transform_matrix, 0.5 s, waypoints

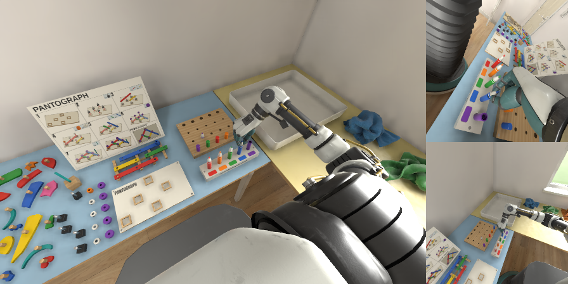R 361 -346 121, -2 3 -100, 11 99 3, 1, tips 15 35 124, 16 58 126, 7 45 62, -10 42 56, -22 41 51. Base. Head -29 54. Camera 68 -41 702, 50 -28 -82, -48 -88 1
matrix: -0.994 0.106 -0.022 0.361 0.106 0.994 0.030 -0.346 0.025 0.027 -0.999 0.121; gripper: 0.001; thumb: 0.015 0.035 0.124; index: 0.016 0.058 0.126; middle: 0.007 0.045 0.062; ring: -0.010 0.042 0.056; little: -0.022 0.041 0.051
base: 0.000 0.000 0.000
head: -0.503 0.934

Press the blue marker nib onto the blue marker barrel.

matrix: -0.994 0.106 -0.022 0.360 0.106 0.994 0.029 -0.346 0.025 0.026 -0.999 0.109; gripper: 0.000; thumb: 0.016 0.047 0.121; index: 0.018 0.046 0.122; middle: 0.007 0.045 0.063; ring: -0.010 0.043 0.056; little: -0.021 0.041 0.051
head: -0.503 0.932
